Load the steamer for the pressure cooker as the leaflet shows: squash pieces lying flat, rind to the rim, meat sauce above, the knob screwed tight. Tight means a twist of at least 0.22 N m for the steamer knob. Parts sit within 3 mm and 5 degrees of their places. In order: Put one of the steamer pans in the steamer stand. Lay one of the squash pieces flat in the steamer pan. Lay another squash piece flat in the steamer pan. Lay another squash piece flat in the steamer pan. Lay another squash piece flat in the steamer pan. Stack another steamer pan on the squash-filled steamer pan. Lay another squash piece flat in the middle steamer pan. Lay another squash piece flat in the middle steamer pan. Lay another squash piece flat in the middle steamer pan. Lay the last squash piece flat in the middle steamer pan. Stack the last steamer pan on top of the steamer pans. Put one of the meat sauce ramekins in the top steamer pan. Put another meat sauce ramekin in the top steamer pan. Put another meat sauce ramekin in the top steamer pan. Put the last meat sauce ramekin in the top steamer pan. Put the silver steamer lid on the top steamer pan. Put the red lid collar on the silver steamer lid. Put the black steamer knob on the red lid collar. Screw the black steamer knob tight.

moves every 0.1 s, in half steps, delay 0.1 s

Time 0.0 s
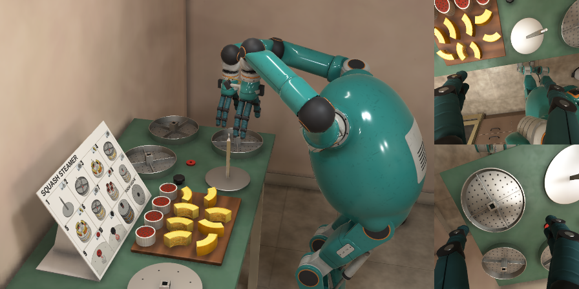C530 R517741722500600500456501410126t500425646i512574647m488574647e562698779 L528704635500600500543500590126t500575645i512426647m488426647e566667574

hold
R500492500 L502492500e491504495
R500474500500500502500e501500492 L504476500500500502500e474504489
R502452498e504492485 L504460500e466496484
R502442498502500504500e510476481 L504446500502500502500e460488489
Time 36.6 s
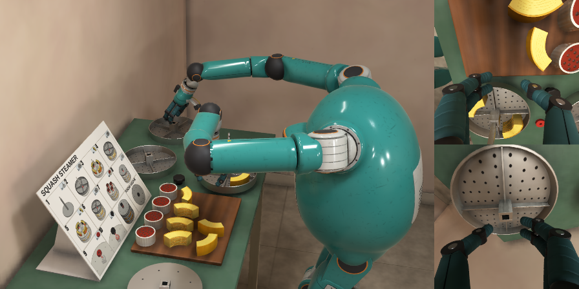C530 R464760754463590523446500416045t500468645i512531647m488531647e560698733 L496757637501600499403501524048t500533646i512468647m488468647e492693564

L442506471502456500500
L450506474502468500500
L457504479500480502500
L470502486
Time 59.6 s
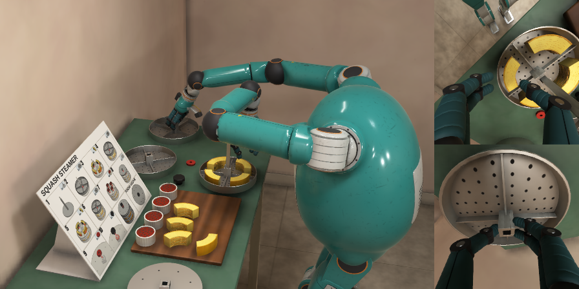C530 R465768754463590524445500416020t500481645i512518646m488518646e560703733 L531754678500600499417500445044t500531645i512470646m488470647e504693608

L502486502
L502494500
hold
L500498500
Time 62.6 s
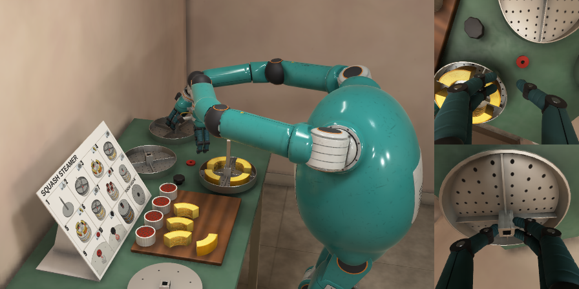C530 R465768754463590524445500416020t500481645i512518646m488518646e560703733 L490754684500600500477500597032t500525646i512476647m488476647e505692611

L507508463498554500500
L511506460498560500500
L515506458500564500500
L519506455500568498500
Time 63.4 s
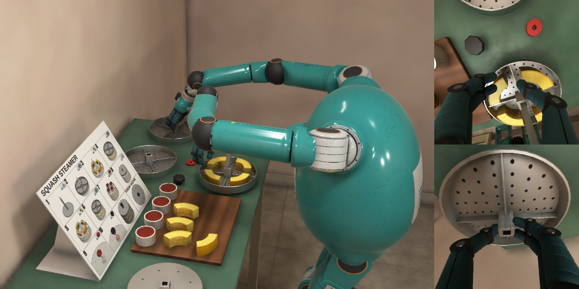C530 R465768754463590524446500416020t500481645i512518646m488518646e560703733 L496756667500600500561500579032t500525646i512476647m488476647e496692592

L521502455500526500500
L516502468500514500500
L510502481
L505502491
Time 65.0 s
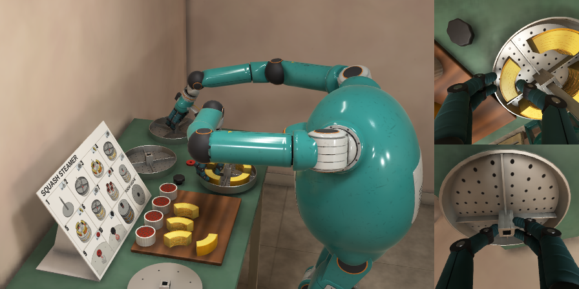C530 R465768754463590524445500416020t500481645i512518646m488518646e560703733 L500764657500600500583501556032t500525646i512476647m488476647e494696583

L500504500t500495500i500504500m500505500
L500506500502500498500i500505500
Lt500495500i500505500m500505500
Lt500495500i500505500m500505500
L500500500t500499500i500501500m500501500
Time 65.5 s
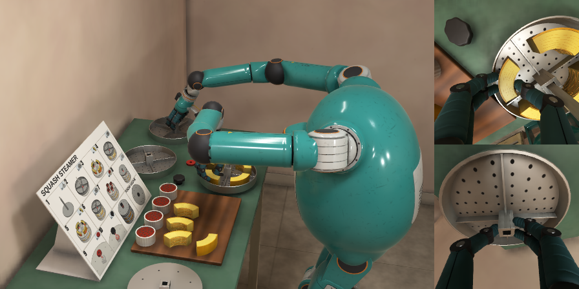C530 R465768754463590524445500416020t500481645i512518646m488518646e560703733 L500764657501600500583500556024t500521646i512480647m488481646e494697583

Lt500495498i500503499m500503499
Lt500491497i500506498m500506498
Lt500488495i500508497m500508497
Lt500489496i500508497
Lt500489496i500509497m500509497
hold
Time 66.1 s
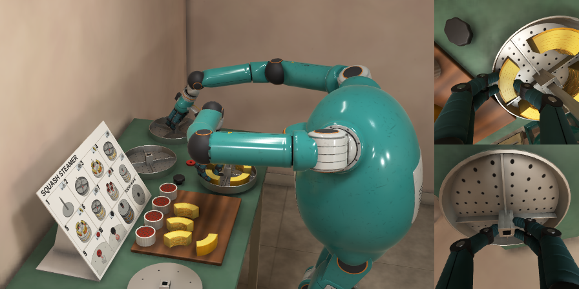C530 R465768754463590524445500416020t500481645i512518646m488518646e560703733 L500765657501600500583499556021t500519645i512481646m488481646e494697583

hold
L500498502
hold
L500498502500502500500
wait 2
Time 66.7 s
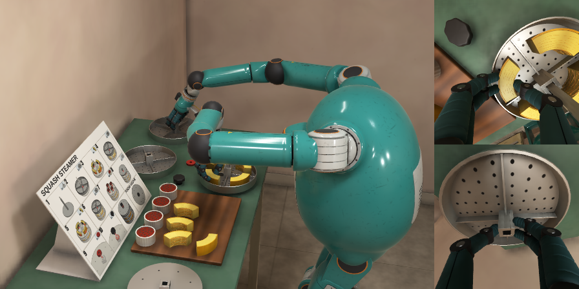C530 R465768754463590524445500416020t500481645i512518646m488518646e560703733 L500764657501600500583499556021t500519645i512481646m488481646e494697583

L500502500
hold
hold
hold
Lt500495499i500505499m500505499
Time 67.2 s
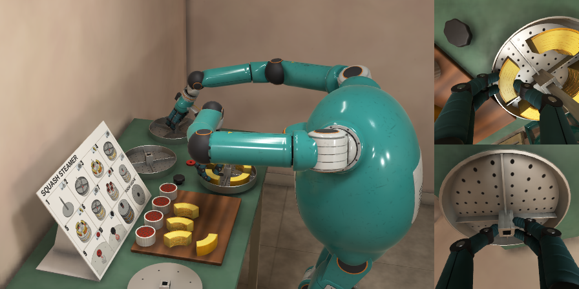C530 R465768754463590524445500416020t500481645i512518646m488518646e560703733 L500764657501600500583499556021t500519645i512481646m488481646e494697583

L500498500t500501500i500501500m500501500
L500496500t500501500i500498500m500498500
L500492500t500502500i500497500m500497500
L498488500t500503500i500496500m500496500
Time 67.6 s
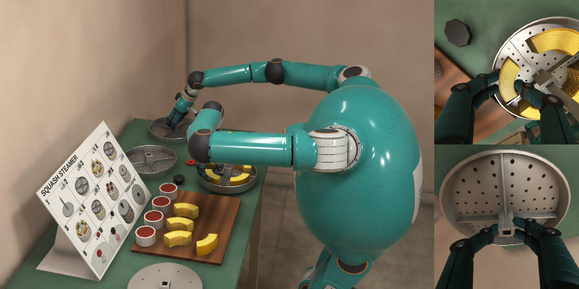C530 R465768754463590524445500416020t500481645i512518646m488518646e560703733 L500764657501600500583499556024t500521646i512479647m488480647e494697583

L498482498t500508500i500492500m500492500
L496468497t500510500i500491500m500491500
L491456495
L491456495m500496500
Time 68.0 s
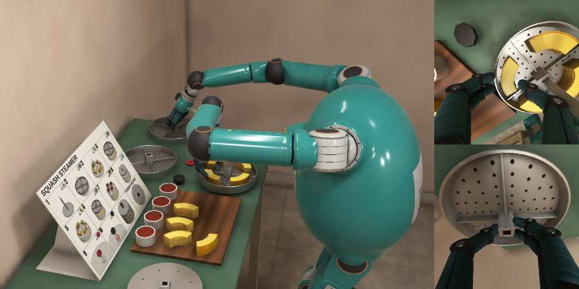C530 R465768754463590524445500416020t500481645i512518646m488518646e560703733 L499758657501600500583499556041t500530646i512471647m488472647e494694582

L493464495
L496476497m500499500
L496486499
hold
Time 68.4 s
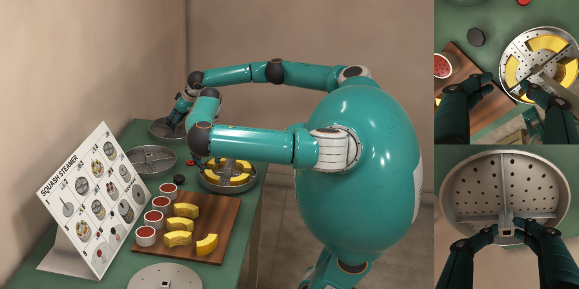C530 R465768754463590524445500416020t500481645i512518646m488518646e560703733 L498752656501600500583499556046t500532646i512469647m488470647e493690581

L500496500
hold
hold
hold
R500486500 L498490498t500501500i500499500m500499500
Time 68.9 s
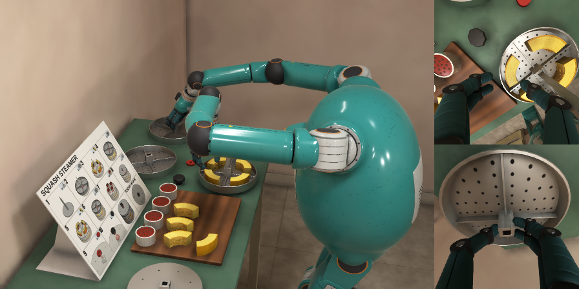C530 R465768754463590524445500416020t500481645i512518646m488518646e560703733 L498751656501600500583499556046t500532646i512469647m488469647e493689581

R502470498 L497482492500498500500
R508444485500500500500 L491486473500494500500
R522428465500498500500 L481498448500486498500m500499500
R537420439500494500500e537448538 L474510425500468498500
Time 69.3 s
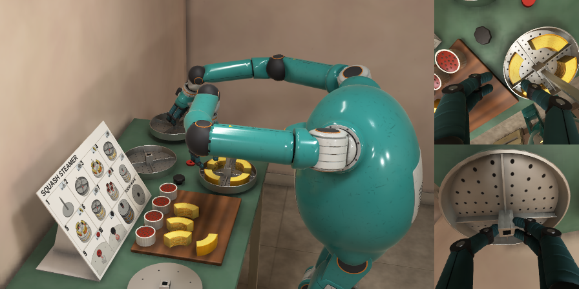C530 R466760752463590524446500416020t500481645i512518646m488518646e561700735 L496748652501600500581499558047t500533646i512468647m488469647e493688578

R550424419500492500500e541448539 L469520411500450500500
R557428406500488500500e540454533 L466526405498442500500
R562434402498484498500e533460526 L466530403498440500500
R560432402498484498500e529460519 L467524413500446500500
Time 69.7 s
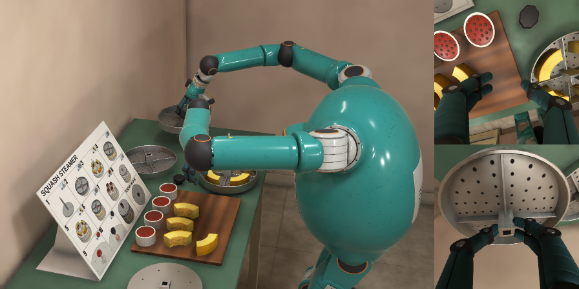C530 R477745734461590521452500412020t500481645i512518646m488518646e570689743 L489753633501600500555500584048t500533646i512468647m488468647e493689561

R562438402500484498500e520464512 L472522421500452500500
R562438400500484500500e515466504 L476518435500464500500
R562436398498484500500e508464499 L481516446500478500500
R562438400498484500500e501464494 L485510464498488500500
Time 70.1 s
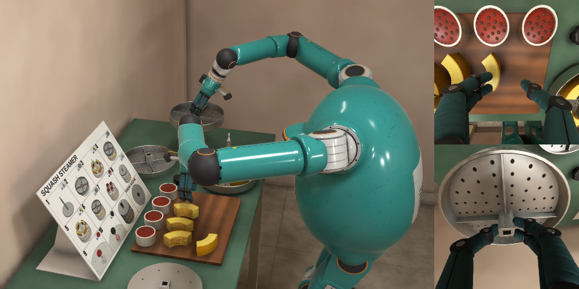C530 R490731713458589517462500407020t500481645i512518646m488518647e575682746 L482757617500600500526499597048t500533646i512468647m488468647e495690545

R562446398498482498500e491468489 L493510477
R562442398498482498500e486464484 L495500491
R562444398500484498500 L498500496
R560448400500488500500 L500500498
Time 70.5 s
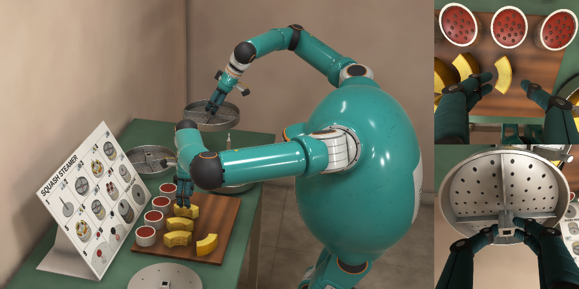C530 R502719691457590511474499403020t500481645i512518646m488518647e574674744 L481758613501600500522500597048t500533646i512468647m488468647e497690541

R557458406500492500500
R547478422498494498500
R536494437
R523520461
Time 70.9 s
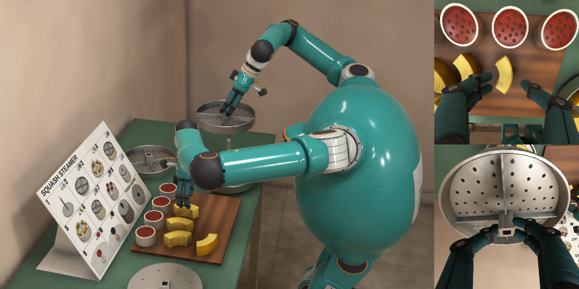C530 R513712672456589508480499402020t500481645i512518646m488518647e568668737 L481759612500600500522500597048t500533646i512468647m488468647e497690540

R512536480
R505536493
R502522498
R500510500
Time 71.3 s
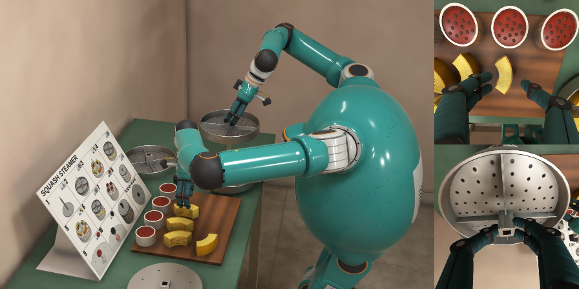C530 R515718668456590508480498402020t500481645i512518646m488518647e564670735 L481759613500600499522500597048t500533646i512468647m488468647e497690541

R500504500
hold
hold
hold
R500498500500500502500
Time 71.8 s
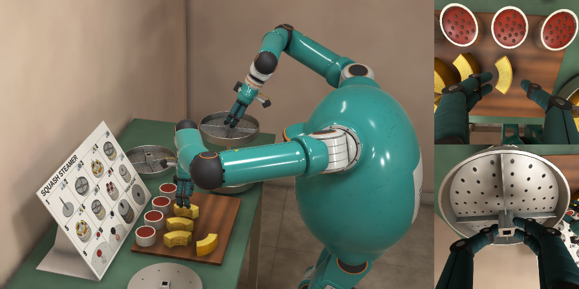C530 R515720668456590507480498402020t500481645i512518646m488518647e564671735 L481758613500600499522500597048t500533646i512468647m488468647e497690540

R500500500499498504500
R502504500
R502508500
R500510498
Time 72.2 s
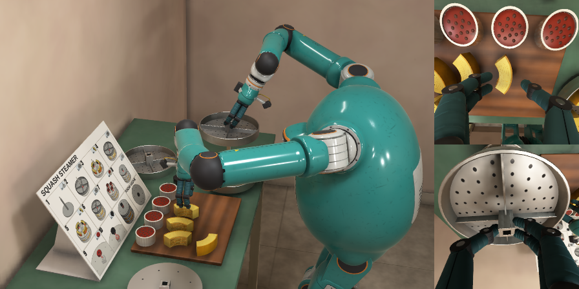C530 R515720668455589507481497402020t500481645i512518646m488518647e565672736 L481758613500600499522500597048t500533646i512468647m488468647e497690540

R500510498
R500510500
R502508500
hold
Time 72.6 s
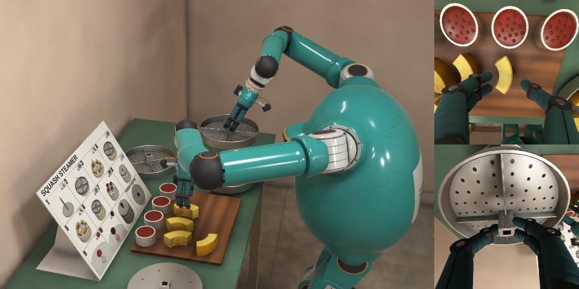C530 R515723668455589507481497402020t500481645i512518646m488518647e564673736 L481759613500600499522500597048t500533646i512468647m488468647e497690540

hold
hold
R500504500
R500518500
R500530500
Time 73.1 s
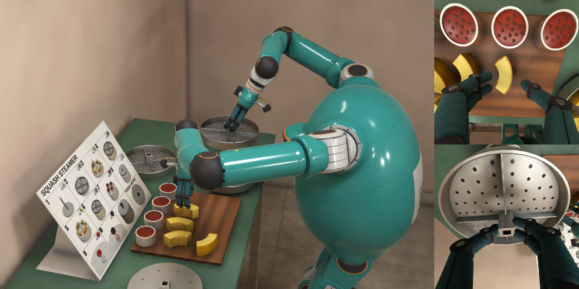C530 R515724668455589507481497402020t500481645i512518646m488518647e564674736 L481758613500600500522500597048t500533646i512468647m488468647e497690540

R500532500
R500534500
R502542500
R502552500
